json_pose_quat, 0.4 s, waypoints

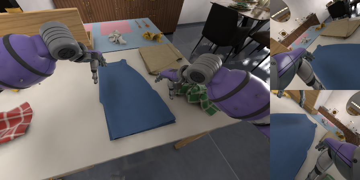R 518 -85 845, 0 0 -100, 83 56 0, 96, tips 15 -13 123, 21 106 124, 4 106 125, -12 106 122. L 515 222 913, 0 0 -100, -100 -1 0, 96, tips 14 10 123, 21 -104 124, 4 -104 125, -12 -105 122. Base. Head 8 52. Camera 178 11 1244, 61 9 -79, 14 -99 0
{"right": {"position": [0.518, -0.085, 0.845], "rotation": [0.001, 0.467, 0.884, -0.002], "gripper": 0.096, "thumb": [0.015, -0.013, 0.123], "index": [0.021, 0.106, 0.124], "middle": [0.004, 0.106, 0.125], "ring": [-0.012, 0.106, 0.122]}, "left": {"position": [0.515, 0.222, 0.913], "rotation": [0.003, 0.709, -0.705, 0.000], "gripper": 0.096, "thumb": [0.014, 0.010, 0.123], "index": [0.021, -0.104, 0.124], "middle": [0.004, -0.104, 0.125], "ring": [-0.012, -0.105, 0.122]}, "base": [0.000, 0.000, 0.000], "head": [0.141, 0.908]}

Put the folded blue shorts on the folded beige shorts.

{"right": {"position": [0.539, -0.070, 0.882], "rotation": [0.000, 0.481, 0.877, 0.000], "gripper": 0.095}, "left": {"position": [0.515, 0.221, 0.912], "rotation": [0.003, 0.712, -0.702, 0.000], "thumb": [0.015, 0.010, 0.123]}}
